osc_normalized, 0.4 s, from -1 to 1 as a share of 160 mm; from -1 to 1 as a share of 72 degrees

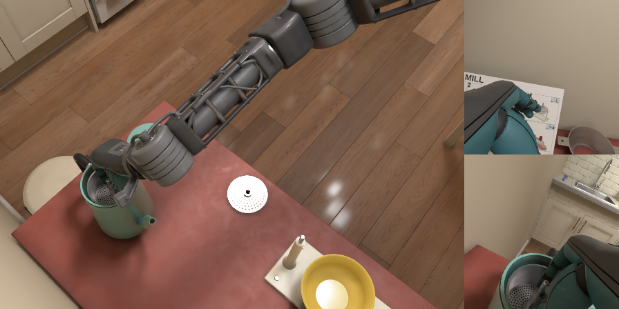R 584 -625 143, 20 -5 -98, 1 -100 5, 9, tips 15 29 124, 15 65 125, 7 42 68, -10 42 61. L 486 14 338, 23 -61 -76, -93 -38 2, 96, tips 15 12 123, 21 -106 124, 4 -106 125, -13 -107 122. Camera 705 -238 915, -37 -29 -88, -65 76 2

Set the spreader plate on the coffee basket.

[-0.015, 0.004, 0.202, 0.000, 0.000, 0.000, 0.76, -0.001, -0.006, -0.002, 0.000, 0.007, 0.001, -0.006, -0.003, 0.004, 0.000, -0.008, 0.028, 0.000, 0.000, 0.000, 0.000, 0.000, 0.000, -1.00, 0.000, 0.000, 0.000, 0.000, 0.000, 0.000, 0.000, 0.000, 0.000, 0.000, 0.000, 0.000]
